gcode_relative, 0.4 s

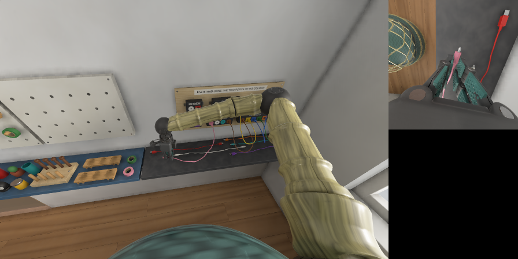R 631 76 818, 2 4 -100, 99 -17 1, 11. Base. Camera 135 -12 1435, 76 -10 -65, -13 -99 0

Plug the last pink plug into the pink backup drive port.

G91 G1 X2.0 Y-39.3 Z46.8 A1.8 B0.1 C-16.3 S0.0
